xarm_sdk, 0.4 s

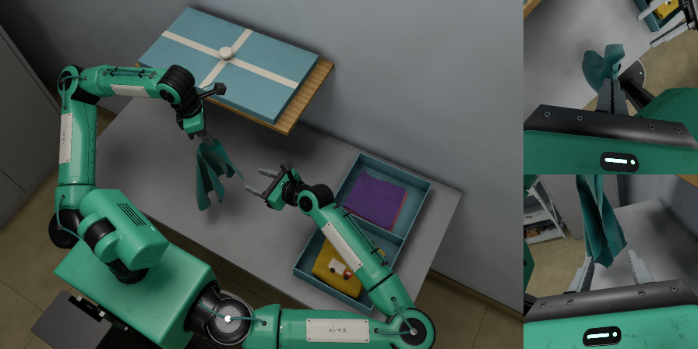R 443 -88 320, 6 92 -39, 100 -6 -1, 54. L 442 53 420, 0 -25 -97, -76 -63 16, 2. Base. Camera -51 -509 1452, 39 32 -86, 52 -85 -8
right.set_servo_cartesian([442.9, -88.3, 319.9, -179.2, -67.0, 85.6])
right.set_gripper_position(419)
left.set_servo_cartesian([442.2, 53.1, 419.7, 170.4, -11.1, -48.8])
left.set_gripper_position(17)
base.move(0.0, 0.0, 0.0)

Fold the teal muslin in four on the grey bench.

right.set_servo_cartesian([440.6, -76.6, 326.8, -180.3, -67.5, 86.7])
left.set_servo_cartesian([442.1, 53.3, 419.9, 170.4, -11.1, -48.9])
left.set_gripper_position(0)
